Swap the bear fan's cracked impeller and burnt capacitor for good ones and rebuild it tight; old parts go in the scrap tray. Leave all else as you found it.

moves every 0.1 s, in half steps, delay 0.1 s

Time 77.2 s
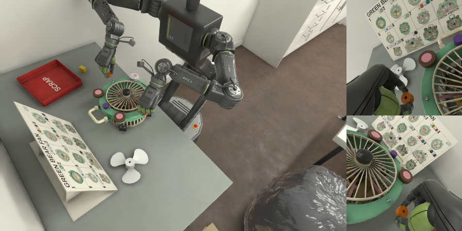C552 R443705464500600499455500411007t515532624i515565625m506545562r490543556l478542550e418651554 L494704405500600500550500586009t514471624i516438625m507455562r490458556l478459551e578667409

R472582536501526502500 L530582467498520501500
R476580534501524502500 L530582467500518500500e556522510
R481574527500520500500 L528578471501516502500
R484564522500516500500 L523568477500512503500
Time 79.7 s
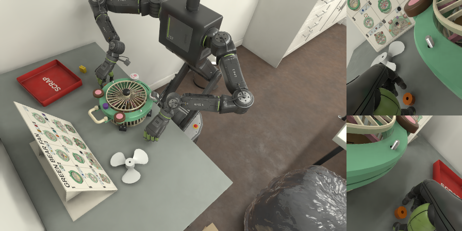C552 R435735474500600499433500426024t515520625i515574625m506544574r490541565l479539559e417667559 L503736395500600500567500575024t515480624i516426626m506456574r490460566l479461559e596679412

hold
hold
R501486502 L500486503
R501476502e498482501 L500472503
R501474502 L501462502
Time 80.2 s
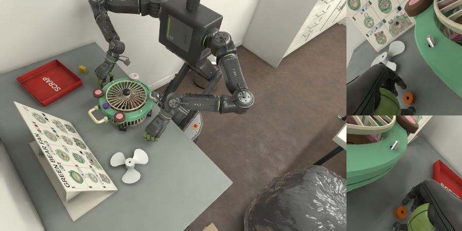C552 R435734474500600499433500425024t515520625i515574625m506544574r490540566l479539559e417667559 L503735395500600500567500575024t515480624i516426626m506456574r490460566l479461559e596678412

R501480502 L501460502
R501488502 L501464502
L501472502
hold
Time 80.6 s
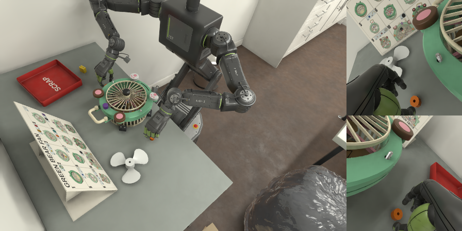C552 R435730474500600499433500426024t515520625i515574625m506544574r490540566l479539559e417664560 L503727395500600500567500575024t515480624i516426626m506456574r490460566l479461559e597675412

hold
hold
Lt500501500i500499500m500500501
Lt500507502i501491502m499499512
Lt500519501i503480501m498490532
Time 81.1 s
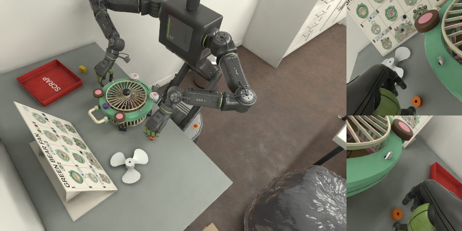C552 R435730474500600499433500426024t515520625i515574625m506544574r490540566l479539559e417664560 L503726395500600500567500575025t515481624i516425626m506456575r490460566l479461559e597675412

Lt500526499i506474499m499461546
Lt500524497i506480497m501441536
Li505488497m502454516
Lm502474502
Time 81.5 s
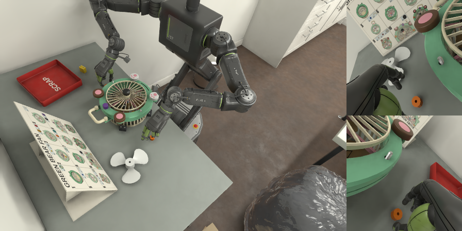C552 R435730474500600499433500426024t515520625i515574625m506544574r490540566l479539559e417664560 L503726395500600500567500575089t515509624i522398626m505410625r490460566l479461559e597675412

Lm500490500
Lm500495500
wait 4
Rt500499500i500503501m500500502
Rt500491501i501512502m499500515
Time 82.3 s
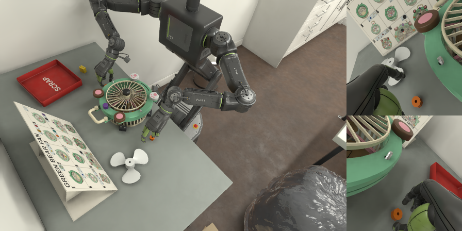C552 R435730474500600499433500426024t515520625i515574625m506544574r490540566l479539559e417664560 L503726395500600500567500575096t515512623i523398626m506394625r490460566l479461559e597675412

Rt500479501i502522501m498518538
Rt500473499i505523499m497547546
Rt500478497i504518497m500555533
Rt500488497i506510497m502543512
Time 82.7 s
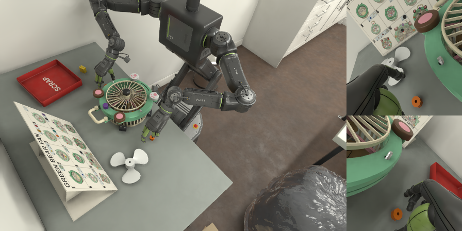C552 R435730474500600499433500426075t515496625i519599626m504573621r490540566l479539559e417664560 L503726395500600500567500575096t515512623i523398626m506394625r490460566l479461559e597675412

Rm502522501
Rm501509499
hold
hold
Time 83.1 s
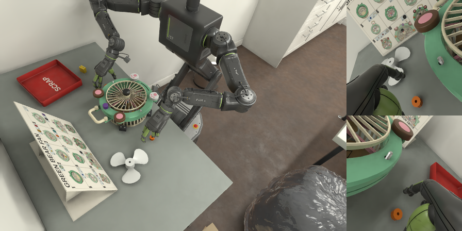C552 R435730474500600499433500425096t515488623i523602626m506606625r490540566l479539559e417664560 L503726395500600500567500575096t515512623i523398626m506394625r490460566l479461559e597675412

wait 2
R496488508t500510501i501497499m500494500 L496484505500502500500t500489502i500503500m500507501
R489478516t500517501i501491499m500487500 L493470510500504500500t500483502i500509500m500513501
R483468523t500516501i500490500m500487500 L487458520498504501500t500485501m500512500e488480494
R479460529t500513500i500489500m500488500 L482452526500506500500t500489500i501505499m500511500
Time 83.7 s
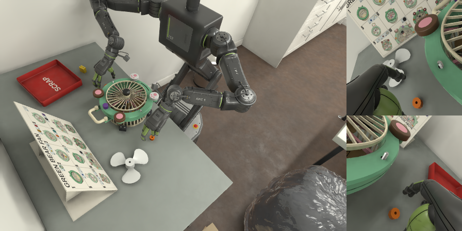C552 R434728475500600499433499425086t515497624i524597626m506600625r490540566l479539559e417663562 L502723395500600500568500574086t515503625i523403627m506401626r490460566l479461559e596674412

R474452535t500513500i500487500m500488500 L474442535499510498500t500490500i501507499m500511500
R469444542t500507500i500489500m500488500 L467436543500512500500t500494500i500509500m500512500
R464434548t500505500i500495500m500494500 L462428552500514500500t500495500i500509500m500506500
R462430552t500503500i500496500m500495500 L460426556500516500500t500497500i500504500m500505500
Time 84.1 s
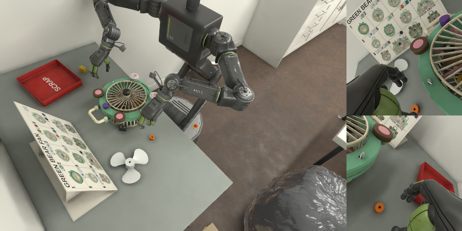C552 R428718482500600499433499426054t515513624i524582625m506583625r490540566l479539559e418659573 L497711402500600500572500569059t515489625i524414626m506416626r490460566l479461559e591670410

R460430553t500502500i500499500m500499500 L457434558500516500500i500504500
R461430550t500507499i500495499m500496499r500500498l500501499 L453446561500518500500t500501500i500500499m500501500
R502500503500500500500t500502500i500498500m500499500r501500500l500501500 L503500498500498500500t500494499i500504499m500504499r500500499l500500499
Rt500508499i500495499m500495499r500500499l500500499 L525522473t501487498i500506499m500507498r500500497l501500497
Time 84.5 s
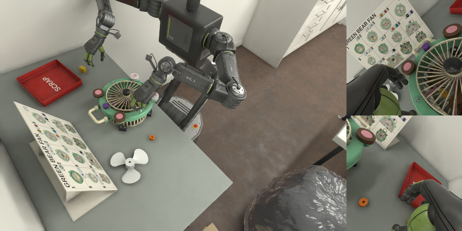C552 R422708489500600499433499425047t515517624i524578625m506579625r490540565l479539559e420657584 L487698414500600500580500560052t515487625i524419626m506420626r490460566l479461559e579665408

Rt501513498i499493499m500492499r500500497l501500497 Lt501484498i499508500m500508498
R500496503t501514497i499493499m500492498 Lt501487498i499507500r500500497l501499497
Rm500495499r500500497 Lr500500497l501499497
Rt499487502i501506501m501506502r500500502l500500502 Lt499512502i501496501m500494502r500500502l500500503
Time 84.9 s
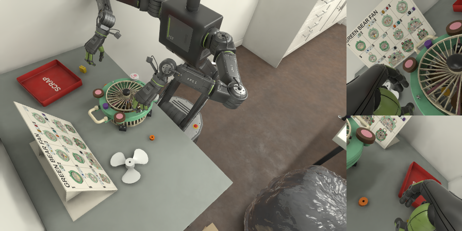C552 R422708490499600499433499425026t516530622i523571624m506571624r490540563l479539556e420657584 L490701411500600500578500563029t516472623i523427625m506428624r490460563l479461556e583666409

R500496500t499484503i501508501r500500504 Lt499516502i501493500m500493501r499499503
Ri501507501l500500503 Li501494500m500494501
Rm500502500 Lr500500502
R500500503
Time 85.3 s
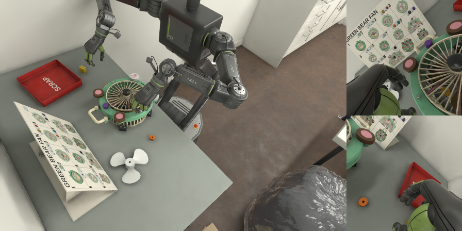C552 R422708490499600499433499425044t515518624i524577625m507577625r490540565l479539558e420657584 L490701411500600500578500563046t515484624i524422625m506422625r490459565l479461559e583666409

R498500504 L498498504 B500501501
R498500507 L498498507 B501503500
R497498510 L497498510 B501505499
R496498511 L496498511 B501506499
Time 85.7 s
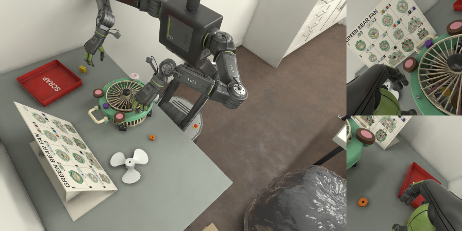C552 R422708490499600499434499425046t515516624i524578625m507577625r490540566l479539559e421657584 L490701411500600500578500563049t515485624i524422625m506421625r490460566l479461559e583666408

R494496512 L495498514 B501508499
R491498515 L492496516 B502510499
R489498516500498500500 L491498517 B503512499
R488498517 L489498519 B503513499
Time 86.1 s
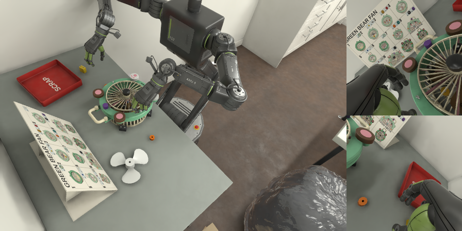C552 R422708490499600499433499426046t515516624i524578625m507577625r490540566l479539559e424657585 L490701411500600500578500563049t515485624i524422625m506421625r490460566l479461559e582667405

R487498520 L489498521 B503514498
R487498523 L488498524 B503514498
R486498524 L488498524 B503515498
R484498522 L487498525500498500500 B503515499
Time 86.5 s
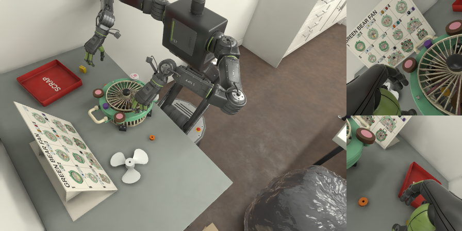C552 R422708490499600499434499425046t515516624i524578625m507577625r490540566l479539559e430658586 L490701411500600500578500562049t515485624i524422625m506421625r490460566l479461559e580667400

R484496522 L487498525e477492500 B503516498
R484496522500498500500 L486498524 B503516498
R484498522 L487498523 B503515498
R488498520 L489498521 B503514499
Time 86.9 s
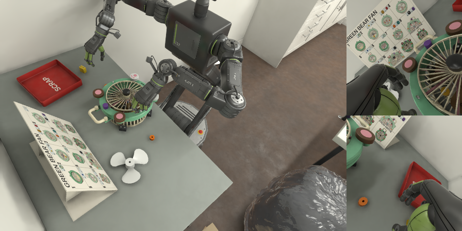C552 R422708490499600499433499425046t515516624i524578625m507577625r490540566l479539559e437659586 L490701411500600500578500563049t515485624i524422625m506421625r490460566l479461559e578666395

R488498520 L489498521 B503514499
R488498520 L489498521 B503513498
R490498516 L491498517498498501500 B503512498
R491496515 L492498516 B502510499
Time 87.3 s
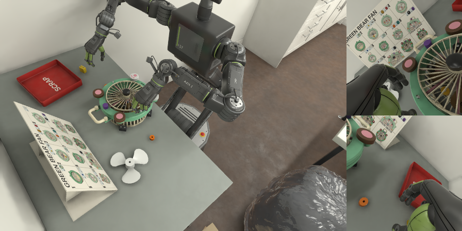C552 R422708490499600499433499425046t515516624i524578625m507577625r490540566l479539559e443660586 L490701411500600500578500562049t515485624i524422625m506421625r490460566l479461559e576666391

R493496513 L496498514 B501508499
R496498511500498500500 L497498512 B501506499
R498498507 L497498510 B501505500
R498498504
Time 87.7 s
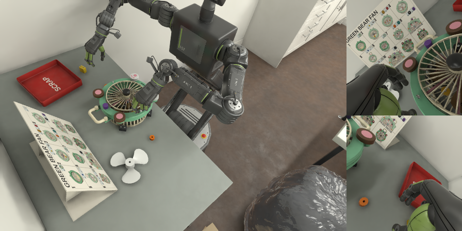C552 R422708490499600499434499425046t515516624i524578625m507577625r490540566l479539559e447661586 L490701411500600499578501563049t515485624i524422625m506421625r490460566l479461559e575666388

hold
hold
L496490508500504500500
L490480516500508500500
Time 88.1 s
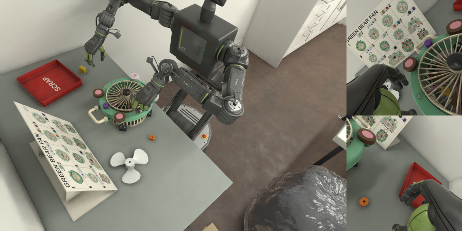C552 R422708490500600499434499425046t515516624i524578625m507577625r490540566l479539559e448661585 L490701411500600499578501563049t515485624i524422625m506421625r490460566l479461559e575666388

L480472526500514500500
L472470535500520500500
L461470547500526500500
L454472555501530502500
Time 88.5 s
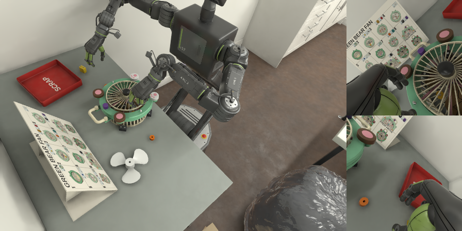C552 R422708490500600499434499425046t515516624i524578625m507577625r490540566l479539559e448661585 L486696416500600499584500555049t515485624i524422625m506421625r490460566l479461559e570663389

L453476556501532502500
L454482552500530500500
L461492547500526500500e459492520
L469502538501522502500
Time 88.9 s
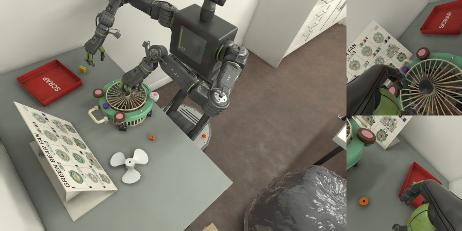C552 R422708490500600499434499425046t515516624i524578625m507577625r490540566l479539559e448661585 L475691428500600500594500534049t515485624i524422625m506421625r490460566l479461559e559662393

L480506526501516502500
L488504517501510502500
L496502508
hold
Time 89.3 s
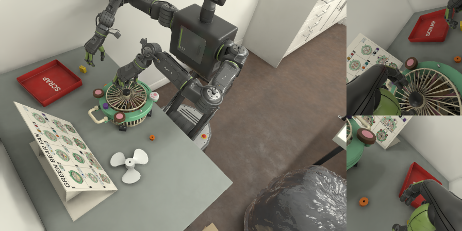C552 R422708490500600499434499425046t515516624i524578625m507577625r490540566l479539559e448661585 L469692434500600500598500522049t515485624i524422625m506421625r490460566l479461559e554662396

L503498500
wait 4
L504498499
hold
L504498499
hold
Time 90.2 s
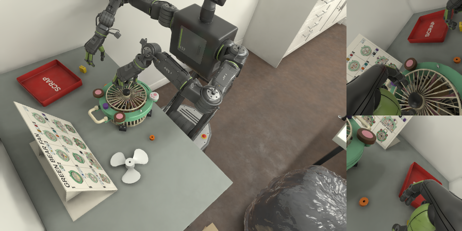C552 R422708490500600499434499425046t515516624i524578625m507577625r490540566l479539559e448661585 L469693434500600500598500522049t515485624i524422625m506421625r490460566l479461559e554662396

hold
L500504500500498500500
L499510498500494500500
L500514500
L503518500
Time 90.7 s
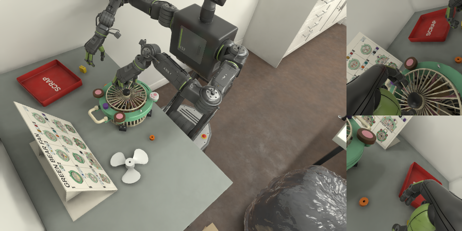C552 R422708490500600499434499425046t515516624i524578625m507577625r490540566l479539559e448661585 L468694434500600500597500524049t515485624i524422625m506421625r490460566l479461559e553663396

L503522500
L503524500
L503524500
L503520500t500494500i500505500m500505500
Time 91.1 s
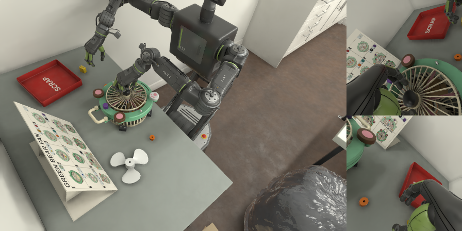C552 R422708490500600499434499425046t515516624i524578625m507577625r490540566l479539559e448661585 L469700434500600500597500524049t515485624i524422625m506421625r490460566l479461559e554665396

hold
Li500505500m500505500
Lt500496500i500505500m500505500
Lt500496500i500504500m500505500
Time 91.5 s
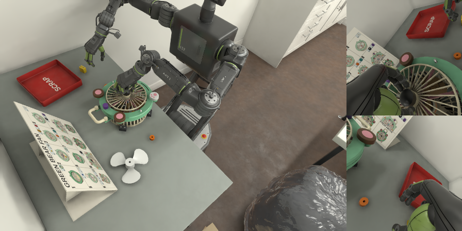C552 R422708490500600499434499425046t515516624i524578625m507577625r490540566l479539559e448661585 L468702434500600500597500524038t515480624i524427625m506427625r490460566l479461559e554667396

Li500504500m500505500
Lt500496500i500504500m501500500
Lt500501500i500505500m500499500
Lt500495499i499502500m500503499
Lt500490498i499503499m500506498r500500497l500500498
Lt500493499i499502499m500504499
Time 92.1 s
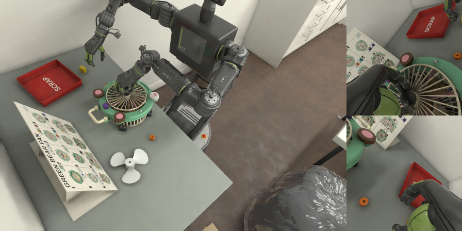C552 R422708490500600499434499425046t515516624i524578625m507577625r490540566l479539559e448661585 L468702434500600500597500524031t515477624i524431626m506430625r490460566l479461559e554667396

Lt500492499i500503499m500504499r500500497l501500497
Lt501491498i499504499m500505499r500500497
Lt501488497i499506498m500506498r500500497l501499498
L502490499t501486496i499507498m499507497r500500497l500500498
L502480499r500500497l500500498
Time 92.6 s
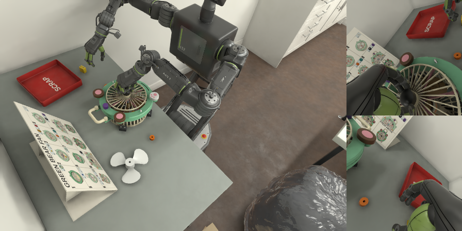C552 R422708490500600499434499425046t515516624i524578625m507577625r490540566l479539559e448661585 L469702434500600500597500524030t515476624i524431625m507430625r490460561l479461556e554667396

L503466500t501485496i499508498m500508497l500500498
L504456502t501483495i499509498m500509497r500499497l500499498
L504442499t502481495i499510498m500510497l500499498
L506440498t502479494m500511496e498460501
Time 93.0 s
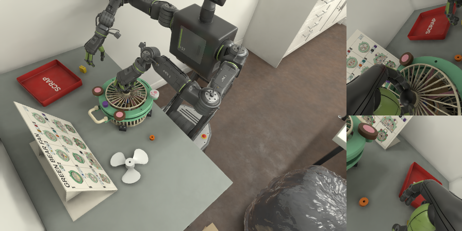C552 R422708490500600499434499425046t515516624i524578625m507577625r490540566l479539559e448661585 L468696434500600500597500524029t515475624i524432625m506431625r491460558l479460553e553664396

L512446490498496501500i498511497m500512496r499499499l500499499e507464497
L524460478500494500500
L534474465500492500500
L543488455500490500500t501478494r500498499
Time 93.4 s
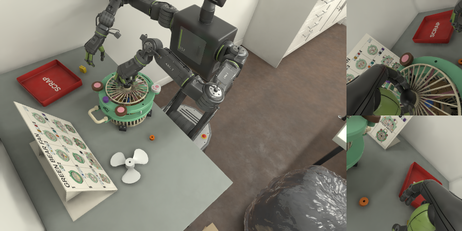C552 R422708490500600499434499425046t515516624i524578625m507577625r490540566l479539559e448662585 L471686432500600500596500526028t516475624i524432625m506431625r490458556l478459551e555658395

L552496446500488500500
L558500441500486500500
L563502434500484500500
L569502429500484500500
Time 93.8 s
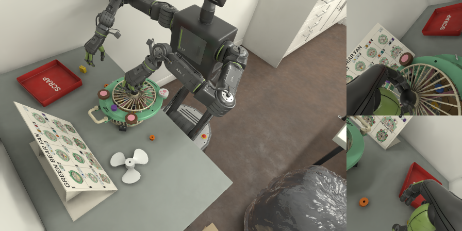C552 R422708490500600499434499425046t515516624i524578625m507577625r490540566l479539559e448662585 L481685421500600500594500535028t515475624i524432625m506431625r490457556l478459551e567659390

L574500423500482500500e585506481
L576502422499482498500e588502486
L574502420499482498500e588502491
L574504423500482500500e584508497
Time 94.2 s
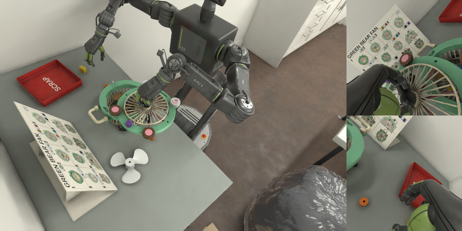C552 R422708490499600499434499425046t515516624i524578625m507577625r490540566l479539559e448660585 L497686404500600500588500547028t515475624i524432625m506431625r490457556l478459551e585661386

L574500423500482500500e584506502
L576502422500482500500e583504508
L574512423500482500500e581506512
L571522425499482498500
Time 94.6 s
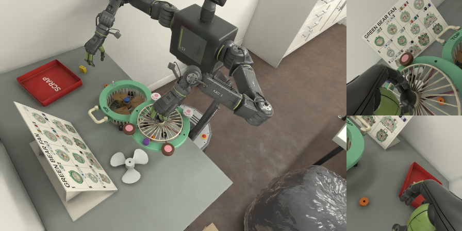C552 R422708490500600499434499425046t515516624i524578625m507577625r490540566l479539559e448661585 L512688387500600500581500559028t515475624i524432625m506431625r490457556l478459551e604662386

L568538428499482498500
L563546432500484500500
L563552434500484500500
L563552434498484501500
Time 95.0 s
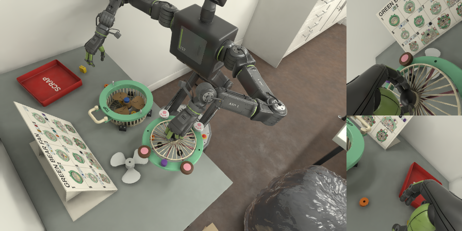C552 R422708490500600499434499425046t515516624i524578625m507577625r490540566l479539559e448661585 L527696371500600500573500569028t515475624i524432625m506431625r490457556l478459551e619665390

L559550440498486501500
L555546443500486500500
L545548454500488500500
L535550464499492498500
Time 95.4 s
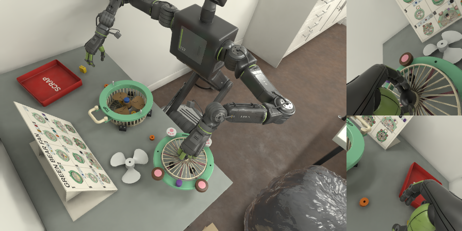C552 R422708490499600499434499425046t515516624i524578625m507577625r490540566l479539559e448661585 L540708358500600500565500576028t515475624i524432625m506431625r490457556l478459551e630667395

L522550480499496498500
L511550491498496501500
L504542499498498501500
L501534502
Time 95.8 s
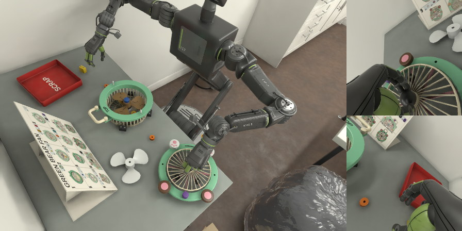C552 R422708490499600499434499425046t515516624i524578625m507577625r490540566l479539559e448661585 L545720352500600500561500579028t515475624i524432625m506431625r490457556l478459551e632669396

L500522503e496500498
L500514503e499494498
L501504502e500498500
L501500502t501483495i499508498m500508497
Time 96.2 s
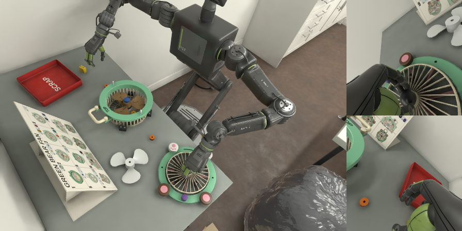C552 R422708490499600499434499425046t515516624i524578625m507577625r490540566l479539559e448661585 L545726352500600500561500579028t515475624i524432625m506431625r490457556l478459551e632670396

Lt500494499i500503499m500503499
Lt500501500i500499500m500499500
L501498502t500503500i500497500m500497500
L501496502t500505500i500495500m500495500
L501494502t500512500i500488500m500488500r500502504l500501502
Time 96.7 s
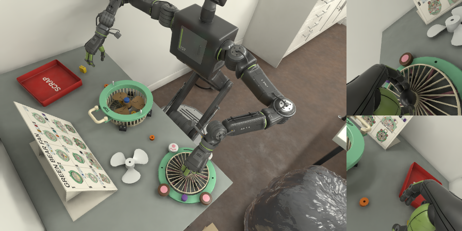C552 R422708490499600499434499425046t515516624i524578625m507577625r490540566l479539559e448661585 L545726352500600500561500579032t515477624i524430625m506429625r490457556l478459551e632670396

L501492502t500510500i500490500m500491500l500502505
Lt500506500i500494500m500495500r500502507l500501504
Lr500500504
Lr500500504l501500502
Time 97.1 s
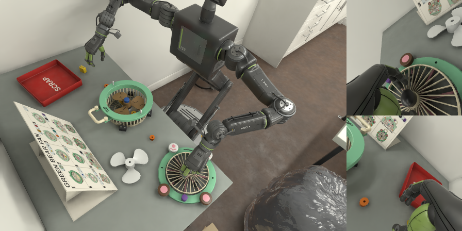C552 R422708490499600499434499425046t515516624i524578625m507577625r490540566l479539559e448661585 L545726352500600500561500579053t515487624i524419625m506419625r490459560l478460555e632670396

Lr500500502
Lr500500502l500500502
Lr500500502l500500502
L500498503
Lr500501501
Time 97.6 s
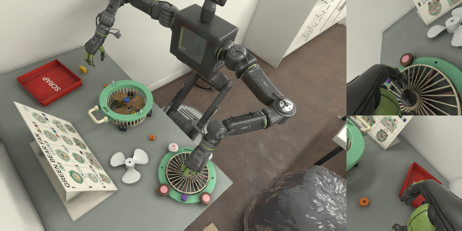C552 R422708490499600499434499425046t515516624i524578625m507577625r490540566l479539559e448661585 L545726352500600500561500579054t515488624i524419625m506419625r490459565l478460558e632670396

hold
Ll501501501
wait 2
R508496491500504500500t500503500i500499500m500499500 L501486502
R518492481500510500500t500509499i500496500m500496499r500500499l500500499 L500472503
R527488470500514500500t500503500i500499500m500499500r499500500l500500501 L501458504
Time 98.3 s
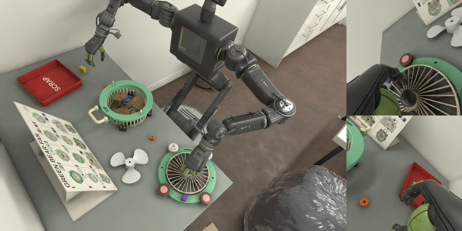C552 R423708489500600499433499426045t515517624i524577625m507577625r490540566l479539559e447661584 L545725352500600500561500579054t515488624i524419625m506419625r490460566l479461560e632670396

R531486462501516502500t500508499i500496500m500496500r500500499l500500499 L500450510
R541484452501522502500t500501500i500499500m500499500r500500501l500500501 L500440523500502500500
R548480444500526500500t501507499i499495499m500496499r500500499l501500499 L499436537500506500500
R554478433500530500500t500496501i500499500m500499500r500500501l501500501 L497432551500506500500
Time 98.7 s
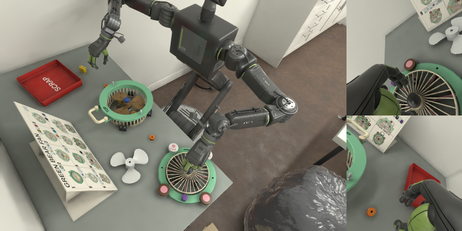C552 R430705481499600499424499435034t515524624i524574625m507573625r490540565l478539559e441659574 L545714355500600500562500579053t515488624i524419625m506419625r490460566l479461560e633667397

R559476427501532502500m500500501e466468371 L496432559500506500500
R562476424501534502500l500500501e478464357 L498438558502506499500
R563476424501534502500e490468357 L498446552502506499500
R562480424500534500500e504476358 L498456542500506500500
